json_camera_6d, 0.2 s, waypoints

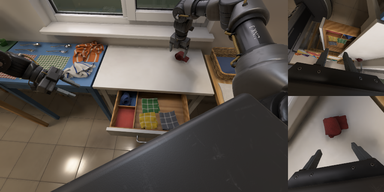R 229 -296 795, 13 39 91, 78 53 -34, 95. L -325 -26 548, 70 42 57, 6 -84 54, 46. Base. Head -26 57. Camera 1405, 0 -54 -84
{"right": {"position": [0.229, -0.296, 0.795], "rotation": [0.614, -0.753, 0.238, 0.779, 0.528, -0.339], "gripper": 0.095}, "left": {"position": [-0.325, -0.026, 0.548], "rotation": [-0.707, 0.344, 0.618, 0.061, -0.841, 0.538], "gripper": 0.046}, "base": [0.000, 0.000, 0.000], "head": [-0.451, 0.999]}

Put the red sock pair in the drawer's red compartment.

{"right": {"position": [0.232, -0.298, 0.797], "rotation": [0.614, -0.753, 0.238, 0.778, 0.528, -0.339], "gripper": 0.095}, "left": {"position": [-0.325, -0.026, 0.548], "rotation": [-0.707, 0.344, 0.618, 0.061, -0.841, 0.538], "gripper": 0.046}, "base": [0.000, 0.000, 0.000], "head": [-0.450, 0.999]}
